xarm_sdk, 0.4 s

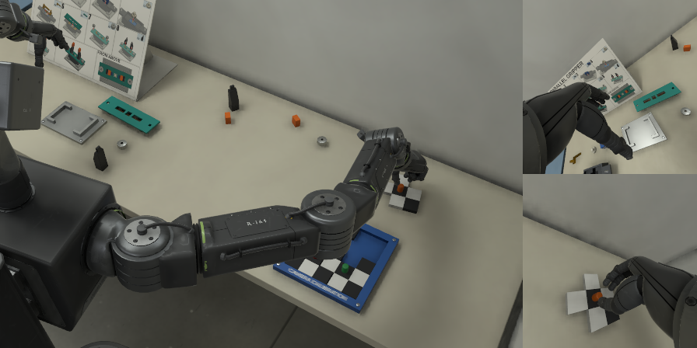R 620 -555 52, 0 0 -100, 77 -64 0, 19, tips 12 24 104, 20 55 105, 5 55 105, -9 33 56, -18 33 50. L 498 274 257, 0 0 -100, -100 0 0, 81, tips 13 10 103, 18 -89 104, 3 -90 105, -11 -90 102, -24 -88 86. Base. Camera -346 -572 1110, 61 24 -75, 37 -93 0
right.set_servo_cartesian([619.8, -554.7, 51.7, -180.0, 0.0, 50.0])
right.set_gripper_position(202)
right.move_thumb(12.4, 23.6, 104.3)
right.move_index(20.1, 55.2, 104.9)
right.move_middle(5.3, 55.4, 105.4)
right.move_ring(-8.5, 33.4, 55.6)
right.move_little(-18.3, 32.9, 50.0)
left.set_servo_cartesian([497.5, 274.1, 256.7, 179.9, 0.0, -90.0])
left.set_gripper_position(850)
left.move_thumb(12.6, 10.3, 103.3)
left.move_index(17.7, -89.0, 104.3)
left.move_middle(3.3, -89.5, 105.2)
left.move_ring(-10.6, -90.1, 102.1)
left.move_little(-23.7, -87.9, 85.7)
base.move(0.0, 0.0, 0.0)

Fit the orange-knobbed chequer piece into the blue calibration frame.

right.set_servo_cartesian([619.1, -555.5, 27.6, -180.0, 0.0, 50.0])
right.set_gripper_position(203)
right.move_thumb(12.5, 23.4, 104.3)
right.move_ring(-8.5, 33.4, 55.7)
right.move_little(-17.9, 32.8, 49.3)
left.set_servo_cartesian([497.4, 274.1, 256.8, 179.9, 0.0, -90.0])
